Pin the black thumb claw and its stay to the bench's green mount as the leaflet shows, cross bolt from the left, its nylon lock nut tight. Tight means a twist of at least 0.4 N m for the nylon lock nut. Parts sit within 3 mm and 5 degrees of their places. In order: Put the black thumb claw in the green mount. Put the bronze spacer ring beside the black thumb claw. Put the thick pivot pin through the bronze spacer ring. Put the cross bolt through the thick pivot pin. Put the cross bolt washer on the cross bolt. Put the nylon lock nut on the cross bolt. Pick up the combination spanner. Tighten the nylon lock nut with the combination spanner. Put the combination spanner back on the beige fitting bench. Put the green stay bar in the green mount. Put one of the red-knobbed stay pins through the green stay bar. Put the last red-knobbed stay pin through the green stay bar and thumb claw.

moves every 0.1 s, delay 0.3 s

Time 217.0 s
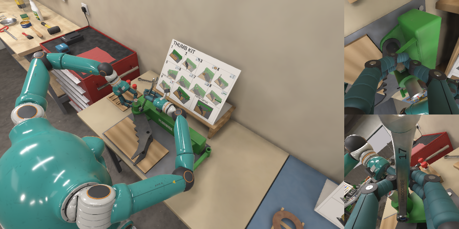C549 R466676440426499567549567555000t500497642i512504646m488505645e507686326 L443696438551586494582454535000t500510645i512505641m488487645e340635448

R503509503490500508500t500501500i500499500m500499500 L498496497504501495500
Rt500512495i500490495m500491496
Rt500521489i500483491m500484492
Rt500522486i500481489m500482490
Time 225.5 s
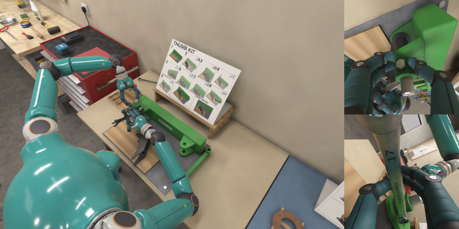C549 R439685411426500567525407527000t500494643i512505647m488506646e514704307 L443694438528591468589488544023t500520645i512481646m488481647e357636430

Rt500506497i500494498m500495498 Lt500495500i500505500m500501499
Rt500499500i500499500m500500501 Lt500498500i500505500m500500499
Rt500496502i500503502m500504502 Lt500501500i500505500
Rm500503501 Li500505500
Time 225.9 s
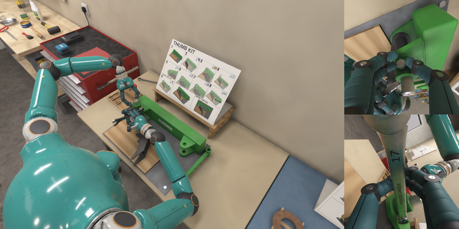C549 R439684411426500567525407527000t500499641i512502645m488503644e514704307 L443694438528590468589489544011t500514646i512487647m488485648e357636430

Rt500498501 Li500505500
Ri500501500 Lt500491497i500504498m500506498
Lt500481492i500510494m500514495
Rt500506497i500495498m500495498 Lt500474486i500516490m500521491
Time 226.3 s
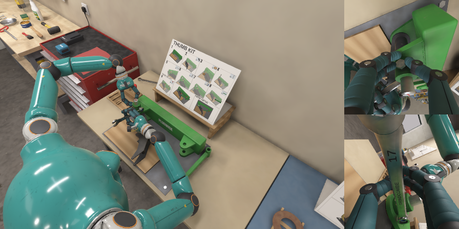C549 R439684411426500567525407527000t500496643i512504647m488506646e514704307 L443694438528590468589489544009t500515646i512493647m488484647e358636430

Rt500516491i500488493m500487493 Lt500475486i500514492m500522490
Rt500522486i500482489m500482490 Li500510495m500523490
Rt500514492i500489494m500489495
Rt500506497i500495498m500495498
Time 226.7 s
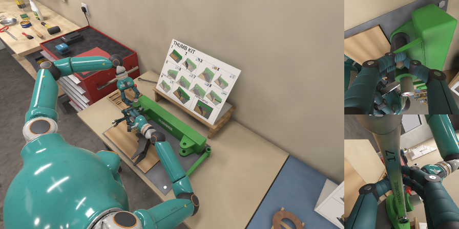C549 R439685411426500567525407527000t500496642i512503646m488505646e514704307 L444694438528590468589488544000t500510645i512503641m488484646e358636430

Rt500499500i500500501m500500501
Rt500496502i500503502m500503502 Lm500524490
Ri500503501m500503501
Rt500498501
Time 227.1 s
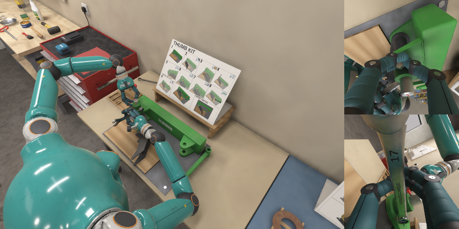C549 R439685411426500567525407527000t500499641i512502646m488503645e514704307 L443694438528590468589488544000t500510645i512504641m488484646e358636430

Ri500501500m500501500
Rt500501500i500499500m500499500
Rt500512494i500491495m500491495
R500499500499500501500t500521488i500483491m500484492
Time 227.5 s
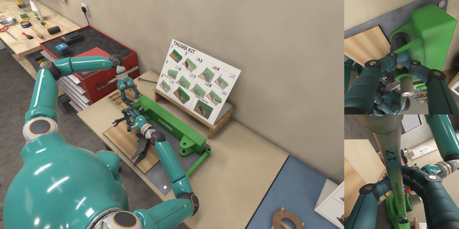C549 R439685411426500567525407527000t500495643i512505647m488506646e514704307 L443694438528590468589488544000t500510645i512504641m488484647e358636430

R502494502495500504500t500522487i500482490m500483491
R504488504489500510500t500514492i500488494m500489495 L498500499501500499500
R508482508482500516500t500507496i500494497m500495497 L498500499503500497500
R512479512476500522500t500500499i500499500m500500499 L498499499505500495500
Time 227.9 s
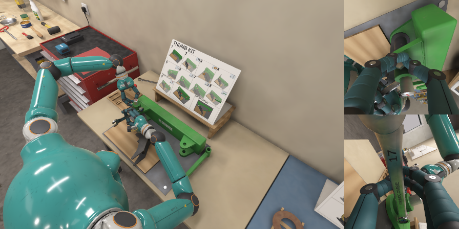C549 R439684412426500567526408528000t500499641i512502645m488503645e514704308 L443694438528590468589488544000t500510645i512504641m488485647e358636430

R517478517471500526500t500496501i500503501m500504501e508479514 L498499499507500494500
R521479521467500530500t500497501i500502501e507478515 L498500499508500493500
R525482526465501532500e503480516 L498500499509500492500
R527489529463500534500m500501501e499483517 L498500499510500491500
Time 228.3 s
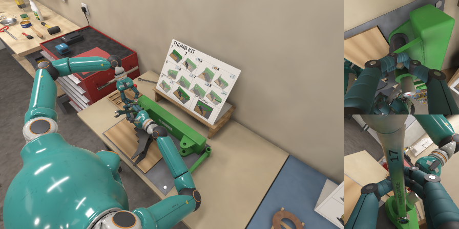C549 R443677416426500567549431553000t500497642i512503646m488504645e517697312 L443694438532591473588482543000t500510645i512504641m488485647e353635429

R529496530462500535500t500507497i500496498m500495498 L498500499510500490500
R528505530463501534500t500516491i500488494m500487494 L498501499510500490500
R527512528464501533500t500522486i500482490m500482491 L498501499510500491500
R524518524465500532500t500514492i500488494m500489495 L498501499510500491500
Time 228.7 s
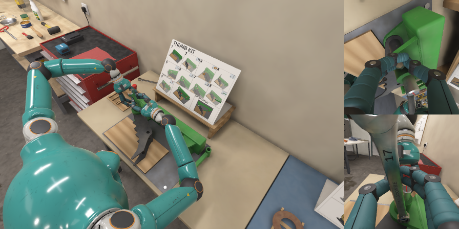C549 R454670427426500567567498574000t500494643i512504647m488507646e517689320 L443694438543589485585465540000t500510645i512504641m488485646e346634426

R520522520467500530500t500507497i500494498m500495498 L498501499509500491500
R516522515472501525500t500500499i500500501m500501500e492494511 L498501500508500492500
R511519510479501519500t500496502i500503502m500504502e495496507 L498500500506500494500
R505513506486500512500t500496501m500503501 L499500499504500496500
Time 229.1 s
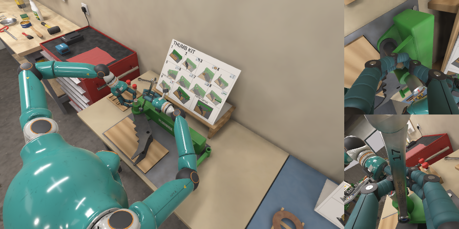C549 R464676439426500567550566556000t500499641i512502645m488503644e512686327 L443694438555583497579449533000t500510645i512505641m488485646e338632422

R502507503493500506500t500503499i500496498m500497499
Rt500514492i500488493m500488494
Rt500522487i500481489m500482491
Rm500484491
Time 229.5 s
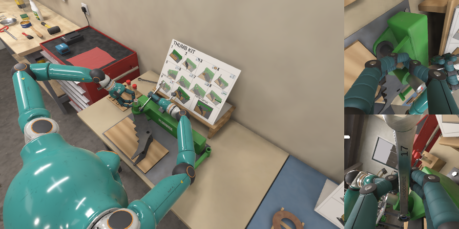C549 R468683443426500567530589534000t500496642i512504647m488506646e510685330 L443694438561579503575441529000t500510645i512505641m488485646e336632420

R500500499501500499500t500519489 Lt500484492i500505497m500516493
R499498499502500498500 Lt500496499i500501500m500504499
R498496498505500496500m500485492 Lt500501500i500499500m500499500
R497492497508500493500t500518489 Lt500502499i500498500m500498500
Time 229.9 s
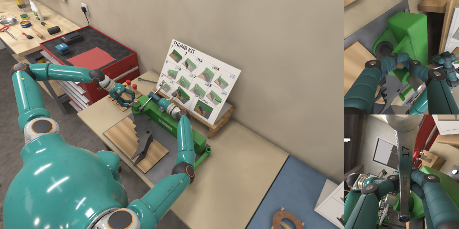C549 R468683443426500567530589533000t500501641i512502645m488503644e510685329 L443694438561579503575441529000t500510645i512505641m488485646e336632420

R495489494512500489500t500518489 L500499500499500501500t500503499i500496500m500497500
R491483490519500482500t500519489i500482490 L501499501496500504500t500504499i500492501m500495500
R486479485526500476500 L501500501492500507500t500507500i500483503m500494500
R481479480531500471500e512504486 L501500502488499511500i500483504m500498500
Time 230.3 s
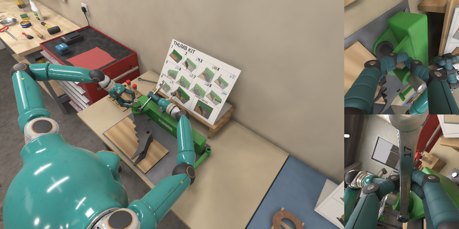C549 R467681442426500567537583541000t500502641i512502645m488503645e511686328 L443694438561579503575441529003t500513645i512503641m488483647e336632420

R476482475535499468500e512505484 L502500502485500515500t500503501i500487504m500501500
R474488472536499467500t500518488 L503499502482500517500i500492502
R474496472536500467500 L503500502480500519500i500496501m500502500e541505516
R473503472536499467500 L502501501479500519500
